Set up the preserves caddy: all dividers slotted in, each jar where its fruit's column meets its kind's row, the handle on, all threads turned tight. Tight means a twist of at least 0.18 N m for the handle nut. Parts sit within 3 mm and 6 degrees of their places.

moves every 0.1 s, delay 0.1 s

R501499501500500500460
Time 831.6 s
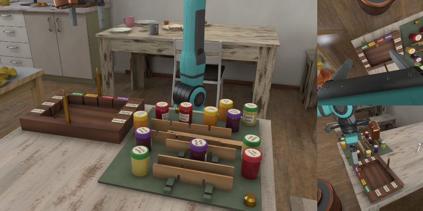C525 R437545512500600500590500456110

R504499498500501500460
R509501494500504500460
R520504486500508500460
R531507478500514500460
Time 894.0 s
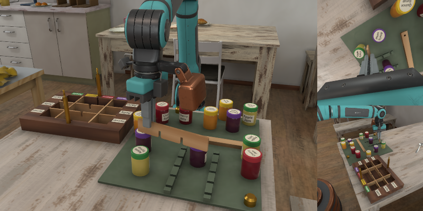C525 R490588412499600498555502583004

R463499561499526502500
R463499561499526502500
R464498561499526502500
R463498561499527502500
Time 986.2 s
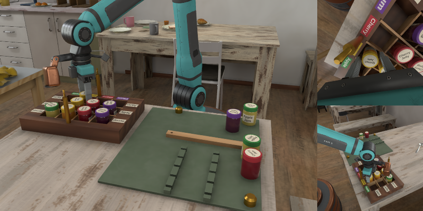C525 R432605493500600499554499416054

R501483500
R501470500
R504461499500500500506
R513461494
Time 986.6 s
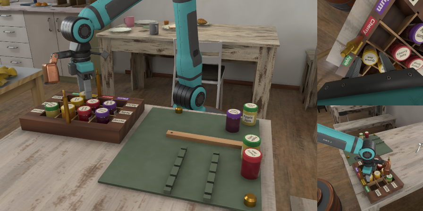C525 R432600493500600499554499416054

R525467488
R542478480
R555487473
R565494469
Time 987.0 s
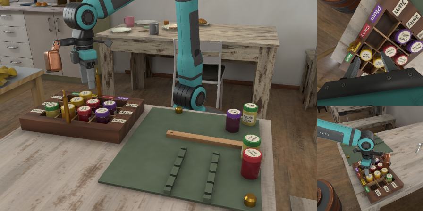C525 R440590489500600499554500416060

R570498467
R572498468
R573499470
R574499472
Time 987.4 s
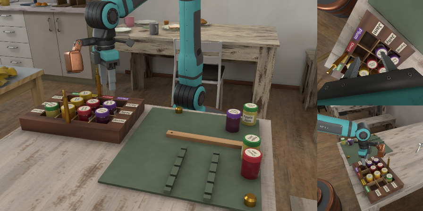C525 R461590479500600500554500416060

R575499474
R575499475
R576499477
R576499478
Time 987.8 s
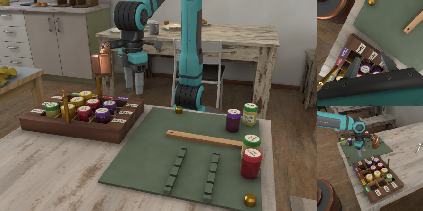C525 R484590471499600500554500416060

R576499480
R576500480
R577500481
R577500480
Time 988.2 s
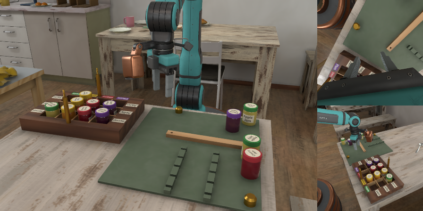C525 R507590464499600500554500416060

R577499480
R576500481
R576500481
R575502481
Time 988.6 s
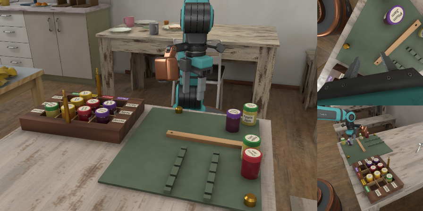C525 R531590458499600500554500416060

R571503482
R559507485
R544510489
R526514494
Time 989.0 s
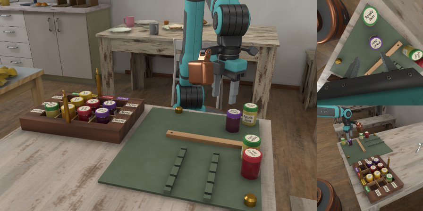C525 R552591453499600500554500416060

R513516497
R504512500
hold
hold
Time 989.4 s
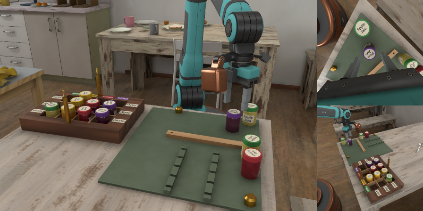C525 R557596452500600500554500416060

hold
R500499501
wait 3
R499499501
hold
R498499502
hold
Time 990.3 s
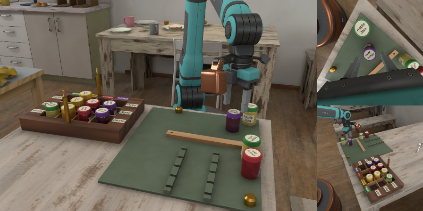C525 R556596452500600500554500416060

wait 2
R500498501
hold
R500500501
R501504501
R501511502
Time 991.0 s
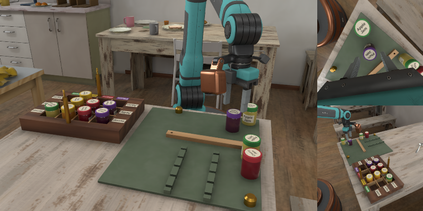C525 R556596452500600500554500416060

R501518502
R500521502
R500519501
R499513501
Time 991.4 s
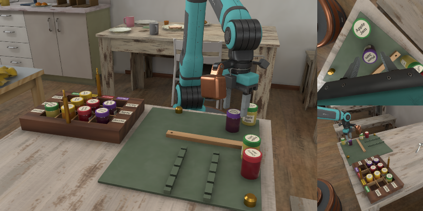C525 R557602452500600500554500416060

R499507501
hold
hold
R500499501500500500480
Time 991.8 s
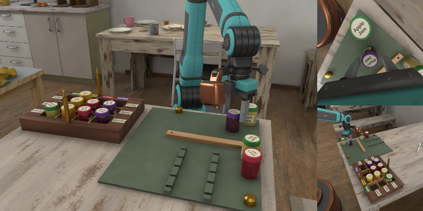C525 R557605452500600500554500416060

hold
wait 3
R500498501500500500495
hold
hold
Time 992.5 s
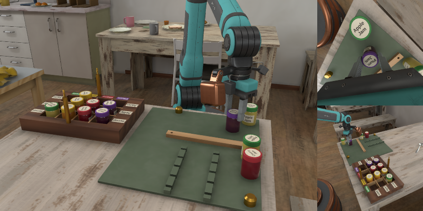C525 R557605452500600500554500416043

R499492501
R497484502
R490471504
R481461508
R466459514
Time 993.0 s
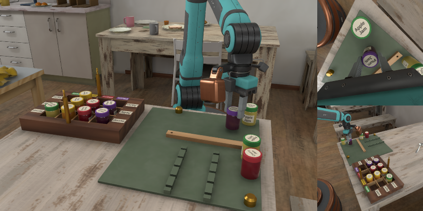C525 R555600452500600500554500416043

R452462519
R440472523
R433481525
R430489527
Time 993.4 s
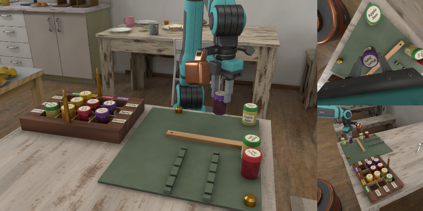C525 R541589457501600500554499416043

R429494527
R429497527
R429499527
R428499527
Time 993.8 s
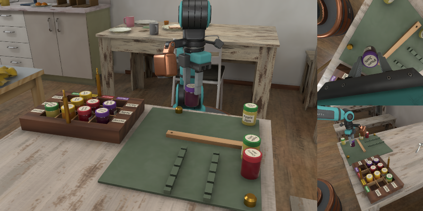C525 R519587465501600500554499416043

R428499527
R428499527
R428500527
R428500527
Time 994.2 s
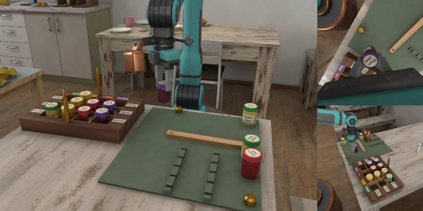C525 R497587473501600500554499416043

R429501527
R430502526
R433504525
R444507521
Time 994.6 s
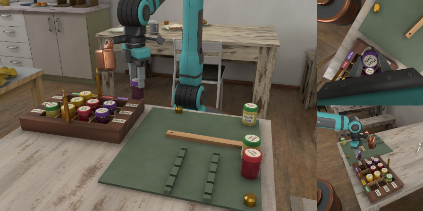C525 R475588481501600499554499416043

R457509516
R474512510
R487514505
R496511502
